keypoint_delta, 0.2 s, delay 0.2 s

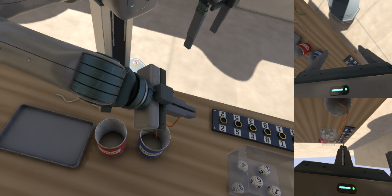R 163 387 201, 81 58 11, 1 -20 98, 4. L 228 355 467, 0 100 0, 75 0 66, 128. Camera 662, 12 85 52, 99 -13 0

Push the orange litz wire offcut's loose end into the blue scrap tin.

R493583491501498505501500496 L500500500500500500500500500
